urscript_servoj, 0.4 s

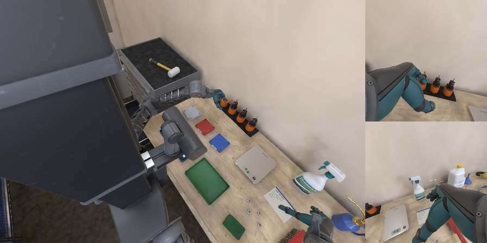R joints 12 97 28 118 96 -79 82, 456 -361 1246, 28 53 -80, 82 -57 -9, 96, tips 15 -12 123, 21 106 124, 4 106 125, -13 107 122. L joints 58 46 -31 108 52 -78 81, 631 208 1130, 32 -61 -72, -89 -45 -1, 33, tips 15 -14 125, 15 -80 125, 6 -44 74, -10 -40 66. Torso joints 279. Base. Camera 58 -187 1846, 34 47 -82, 85 -53 5
servoj([0.2034, 1.6964, 0.4938, 2.0564, 1.6788, -1.3867, 1.4227]) # right
rq_move(0) # right
set_thumb([0.015, -0.012, 0.123]) # right
set_index([0.021, 0.106, 0.124]) # right
set_middle([0.004, 0.106, 0.125]) # right
set_ring([-0.013, 0.107, 0.122]) # right
servoj([1.0130, 0.8085, -0.5480, 1.8900, 0.8990, -1.3604, 1.4180]) # left
rq_move(167) # left
set_thumb([0.015, -0.014, 0.125]) # left
set_index([0.015, -0.080, 0.125]) # left
set_middle([0.006, -0.044, 0.074]) # left
set_ring([-0.010, -0.040, 0.066]) # left
set_torso([0.279])
set_base([0.000, 0.000, 0.0000])

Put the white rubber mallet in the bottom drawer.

servoj([0.2031, 1.6973, 0.4938, 2.0563, 1.6788, -1.3867, 1.4226]) # right
servoj([1.0043, 0.8631, -0.4732, 1.8784, 1.1383, -1.3563, 1.1935]) # left
rq_move(166) # left
set_thumb([0.015, -0.013, 0.125]) # left
